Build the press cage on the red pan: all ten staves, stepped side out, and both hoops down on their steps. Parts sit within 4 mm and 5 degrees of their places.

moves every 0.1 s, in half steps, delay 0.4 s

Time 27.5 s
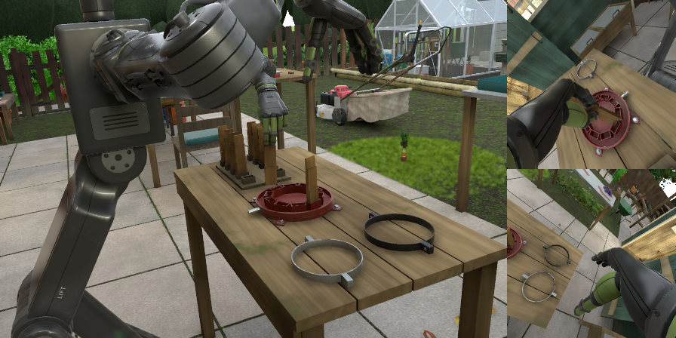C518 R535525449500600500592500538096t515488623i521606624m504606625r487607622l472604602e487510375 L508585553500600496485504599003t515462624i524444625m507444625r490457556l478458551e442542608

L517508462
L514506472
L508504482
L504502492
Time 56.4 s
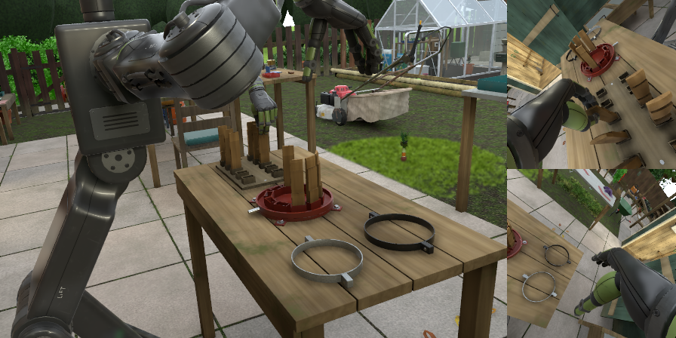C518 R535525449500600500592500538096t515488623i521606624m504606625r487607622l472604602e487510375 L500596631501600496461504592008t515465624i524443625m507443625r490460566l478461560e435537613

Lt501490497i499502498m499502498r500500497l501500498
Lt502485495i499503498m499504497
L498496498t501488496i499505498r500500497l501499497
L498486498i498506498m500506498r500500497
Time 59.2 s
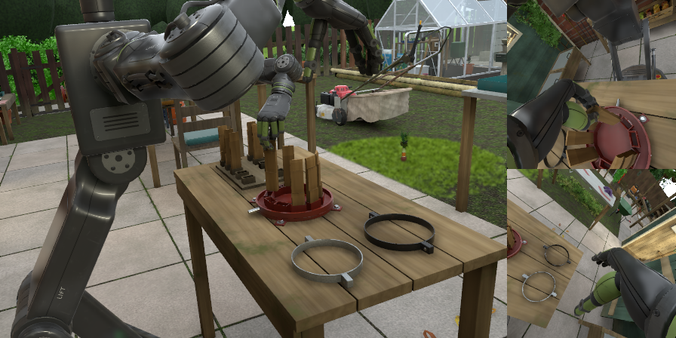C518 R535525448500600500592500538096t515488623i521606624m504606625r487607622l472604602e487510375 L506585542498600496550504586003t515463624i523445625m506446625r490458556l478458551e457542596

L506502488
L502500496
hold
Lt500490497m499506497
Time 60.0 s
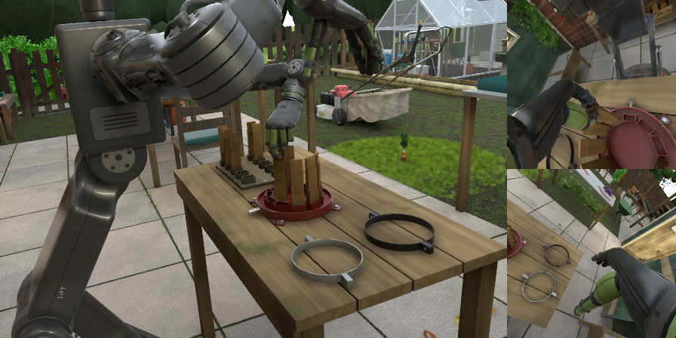C518 R535525449500600500592500538096t515488623i521606624m504606625r487607622l472604602e487510375 L510588533498600496552504585003t515463624i523445625m506446625r490458556l478458551e462543589

L496498502
hold
hold
hold
L498500502496504500500
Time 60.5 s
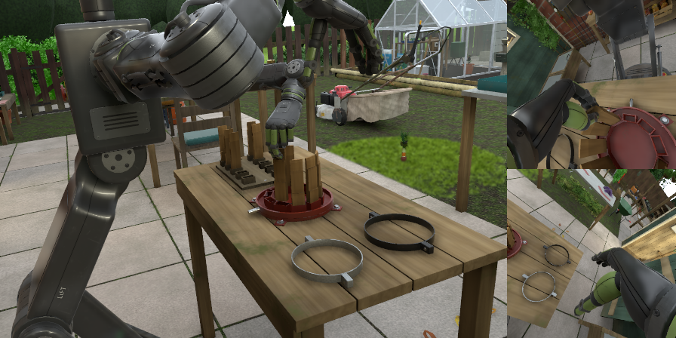C518 R535525449500600500592500538096t515488623i521606624m504606625r487607622l472604602e487510375 L510588533498600496552504585003t515464624i523445625m505446625r490458556l478458551e462543590

L498502500492510502500
L498504498
L498508500
L498510502
L498508502
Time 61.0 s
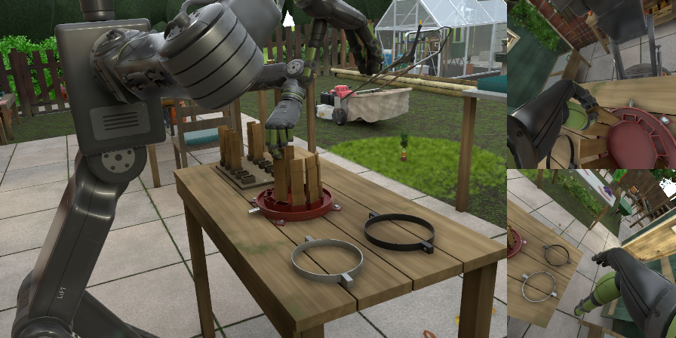C518 R535525449500600500592500538096t515488623i521606624m504606625r487607622l472604602e487510375 L510588534498600494554506584003t515464624i523445625m505446625r490458556l478458551e463544589

L498508502
L498510500
L496510500
L496508500
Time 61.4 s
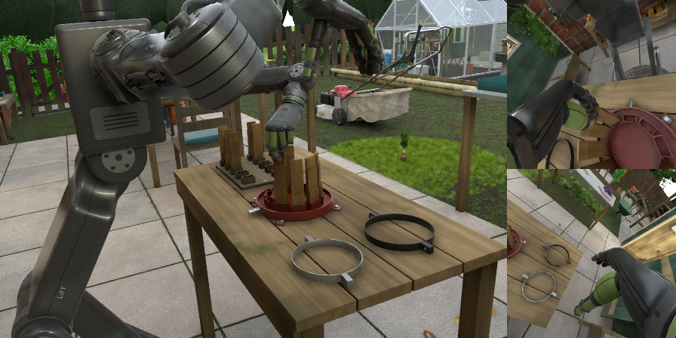C518 R535526449500600500592500538096t515488623i521606624m504606625r487607622l472604602e487510375 L510590533497600493555508583003t515464624i523445625m505446625r490458556l478458551e463545588

L498508502t499489497
L498508502500502500500
L496510500
L496510500
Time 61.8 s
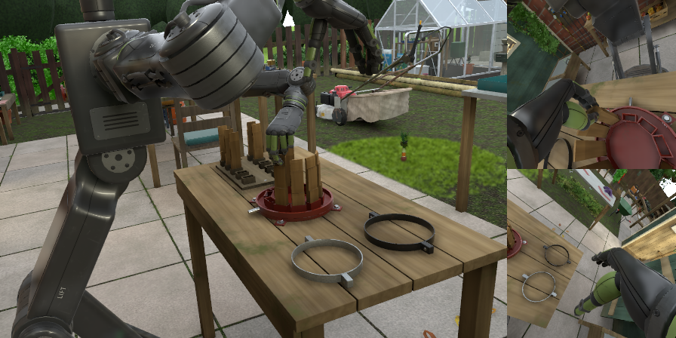C518 R535525449500600500592500538096t515488623i521606624m504606625r487607622l472604602e487510375 L510592533497600493555508583003t515464624i523445625m505446625r490458556l478458551e462546588

L498508502
L498504502
hold
hold
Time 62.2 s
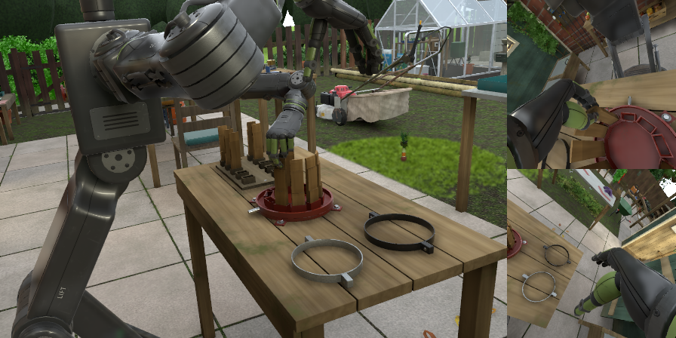C518 R535525449500600500592500538096t515488623i521606624m504606625r487607622l472604602e487510375 L510595533497600493556508582003t514464624i523445625m505446625r490458556l478458551e462547587

L498498502
hold
hold
hold
Lt500492498i500504499m500504498
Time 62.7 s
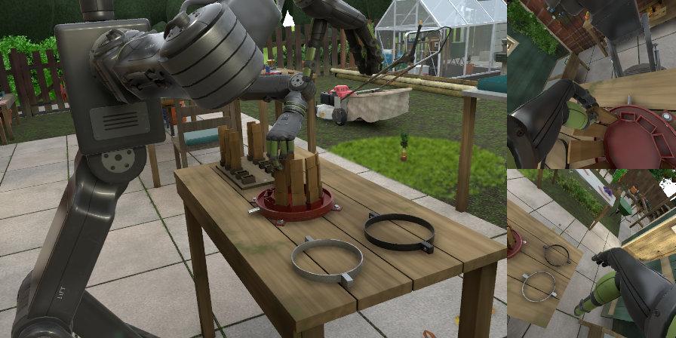C518 R535525449500600500592500538096t515488623i521606624m504606625r487607622l472604602e488510375 L510596533497600493556508582003t514464624i523446625m505446625r490458556l478458551e463547587

Lt500498499i500501499m500501499
Lt500501500i500499500m500499500
Lt500503500i500497500m500497500
Lt500505500i500494500m500493500r500500501
Lt501506500i500493500m500493500r500502503l500502504
Lt501502500i500495500r500502506l500501503
Lm501498500r500501504l501502504
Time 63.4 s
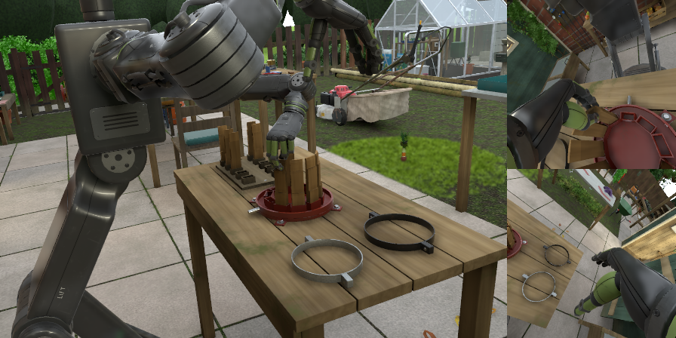C518 R535525449500600500592500538096t515488623i521606624m504606625r487607622l472604602e487510375 L510596533497600493556508582007t514466624i523444625m506444625r490458556l478458551e462547587

L496494500l501502503
L496484500r500500502l501502503
L496468502l500500502
L494444508500498500500r500500502
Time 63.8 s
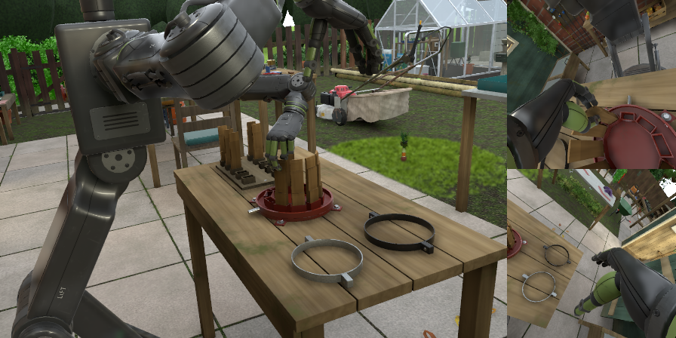C518 R535525449500600500592500538096t515488623i521606624m504606625r487607622l472604602e487510375 L510596533497600493556508582017t515470624i523437625m506437625r490460561l478460555e462547587

L490432520500492500500r500500502l500500501
L477448550500482500500r500500502l500500501
L463472581500474500500r500500502l500500501
L458488597500470500500e423490575
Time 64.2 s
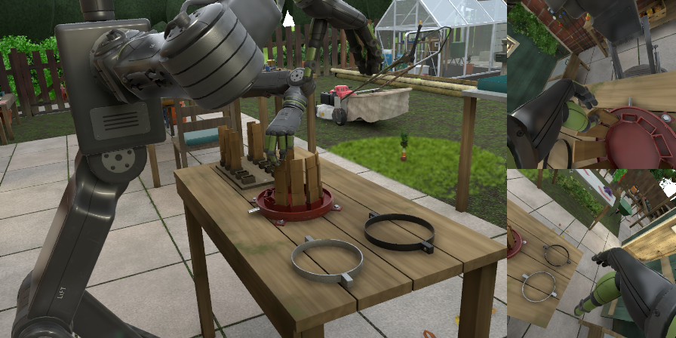C518 R535526449500600500592500538096t515488623i521606624m504606625r487607622l472604602e487510375 L510589534497600493555508583017t515469624i523437625m507437625r490460563l479461558e462545588

L456496599500468500500
L456498597502466500500
L458500597502466500500
L458500599500466502500
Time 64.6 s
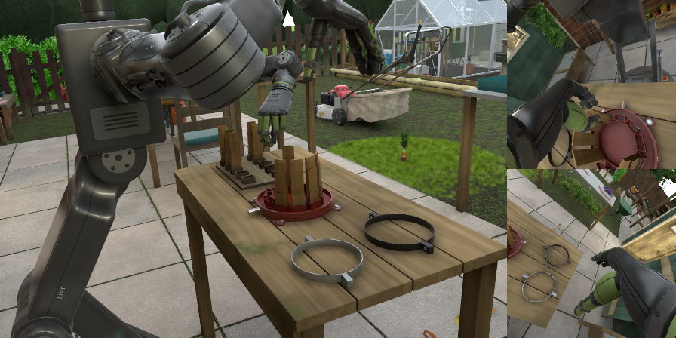C518 R535525449500600500592500538096t515488623i521606624m504606625r487607622l472604602e488510375 L504581549499600493540507591017t515469624i523437625m507437625r490460566l478461559e450542602

L458498599500468502500
L458498597502468500500
L458500597502466500500e418476525
L456500599500466500500e424470521
